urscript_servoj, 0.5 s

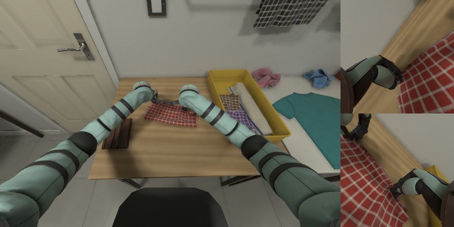R joints 51 20 -40 87 48 -107 93, 567 -76 22, -7 1 -100, 98 -17 -7, 0, tips 11 47 102, 18 38 104, 4 32 102. L joints 52 21 -37 75 42 -78 59, 626 89 9, 3 0 -100, -99 14 -3, 0, tips 14 -37 100, 17 -48 102, 4 -49 102. Torso joints 235. Base. Head 0 46. Camera 144 0 550, 59 0 -81, 0 -100 0
servoj([0.8846, 0.3439, -0.6925, 1.5147, 0.8346, -1.8605, 1.6226]) # right
rq_move(255) # right
set_thumb([0.011, 0.047, 0.102]) # right
set_index([0.018, 0.038, 0.104]) # right
set_middle([0.004, 0.032, 0.102]) # right
servoj([0.9121, 0.3723, -0.6430, 1.3089, 0.7371, -1.3653, 1.0301]) # left
rq_move(255) # left
set_thumb([0.014, -0.037, 0.100]) # left
set_index([0.017, -0.048, 0.102]) # left
set_middle([0.004, -0.049, 0.102]) # left
set_torso([0.235])
set_base([0.000, 0.000, 0.0000])
set_head([-0.0010, 0.7989])

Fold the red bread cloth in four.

servoj([0.8863, 0.3422, -0.6935, 1.5093, 0.8336, -1.8575, 1.6212]) # right
set_thumb([0.018, 0.073, 0.085]) # right
set_index([0.015, 0.018, 0.092]) # right
set_middle([0.005, 0.026, 0.098]) # right
servoj([0.8991, 0.3759, -0.6444, 1.3195, 0.7320, -1.3630, 1.0326]) # left
set_thumb([0.016, -0.057, 0.090]) # left
set_index([0.017, -0.031, 0.096]) # left
set_middle([0.004, -0.043, 0.101]) # left
